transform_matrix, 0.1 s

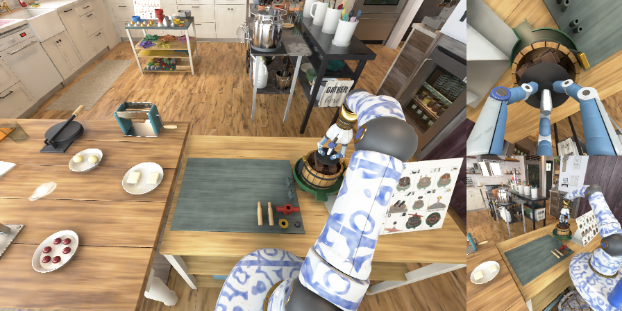R 593 -237 192, 0 0 -100, 93 37 0, 27, tips 0 -19 146, 19 13 146, -18 12 146. Base. Camera 20 152 795, 68 1 -74, 2 -100 0
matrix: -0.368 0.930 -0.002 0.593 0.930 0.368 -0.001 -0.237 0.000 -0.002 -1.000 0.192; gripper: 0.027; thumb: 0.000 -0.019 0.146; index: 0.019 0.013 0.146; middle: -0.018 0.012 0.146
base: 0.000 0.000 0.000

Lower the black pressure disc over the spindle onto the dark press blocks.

matrix: -0.368 0.930 0.000 0.592 0.930 0.368 -0.002 -0.237 -0.001 -0.001 -1.000 0.178; gripper: 0.012; thumb: 0.000 0.008 0.129; index: -0.017 -0.009 0.117; middle: 0.017 -0.004 0.122
